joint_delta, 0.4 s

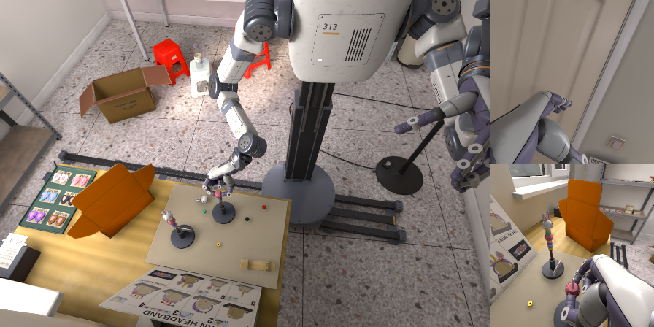R joints -15 27 -15 120 -26 -91 129, 411 -362 162, 54 -5 -84, -11 -99 0, 9, tips 17 30 106, 18 63 108, 7 45 64, -10 42 58, -21 41 52. L joints 59 16 -22 122 30 -89 84, 571 42 678, 42 -78 -46, -91 -34 -25, 96, tips 15 12 123, 21 -106 124, 4 -106 125, -13 -107 122, -28 -104 102. Torso joints 897. Base. Camera 833 -199 1032, -54 -8 -84, -7 100 -5

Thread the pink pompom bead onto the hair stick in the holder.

R500500500500500499500503t500498501i500502499m500500500r500499500l500500500 Lm500500500 B500500500
